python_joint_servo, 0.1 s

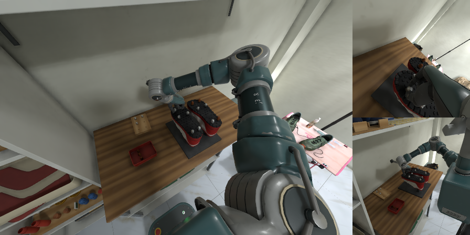R joints 104 45 -121 102 -110 94 -42, 537 -276 194, 0 0 -100, 16 -99 0, 3, tips 14 34 124, 16 60 125, 7 44 70, -10 41 62, -21 40 56. Torso joints 720. Base. Head -30 49. Camera 121 -43 678, 57 -33 -76, -50 -87 0
arm.servo_j([1.817, 0.789, -2.119, 1.774, -1.926, 1.648, -0.733])
arm.gripper.move(0.003)
arm.move_thumb(0.014, 0.034, 0.124)
arm.move_index(0.016, 0.060, 0.125)
arm.move_middle(0.007, 0.044, 0.070)
arm.move_ring(-0.010, 0.041, 0.062)
arm.move_little(-0.021, 0.040, 0.056)
torso.move(0.720)
base.move(0.000, 0.000, 0.000)
head.move(-0.525, 0.855)

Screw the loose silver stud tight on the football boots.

arm.servo_j([1.742, 0.696, -2.038, 1.543, -1.689, 1.815, -0.414])
arm.gripper.move(0.000)
arm.move_thumb(0.017, 0.052, 0.119)
arm.move_index(0.018, 0.044, 0.119)
arm.move_middle(0.007, 0.044, 0.067)
arm.move_ring(-0.010, 0.041, 0.059)
arm.move_little(-0.021, 0.040, 0.054)
